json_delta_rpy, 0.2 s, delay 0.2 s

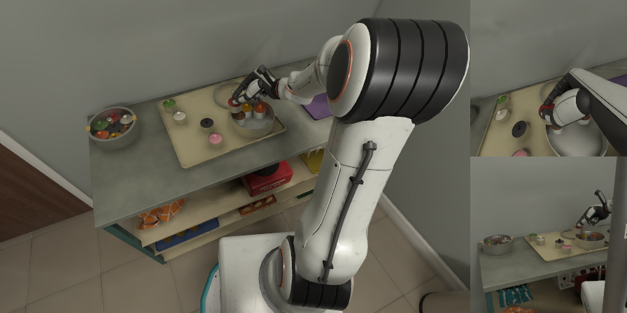R 681 95 141, 12 70 -70, 99 -17 0, 0, tips 22 51 176, 23 80 178, 9 64 89, -14 61 80, -31 59 73. Camera 13 151 716, 56 -4 -82, -8 -100 0

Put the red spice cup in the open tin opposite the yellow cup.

{"arm": {"position": {"x": -21.0, "y": -31.8, "z": -2.4}, "rotation": {"roll": 0.1, "pitch": 0.1, "yaw": -1.8}}}
